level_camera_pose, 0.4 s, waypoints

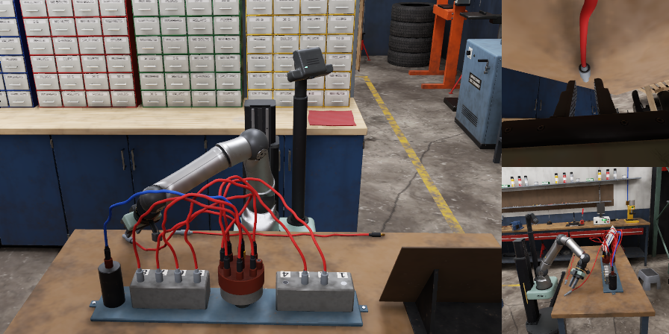R -388 863 1454, -44 76 48, -74 0 -67, 24. Base. Camera 917, -1 41 91, 100 2 0
R403716614456576548426500433024 B500500500

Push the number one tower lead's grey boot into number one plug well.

R399725617458578546425499434024
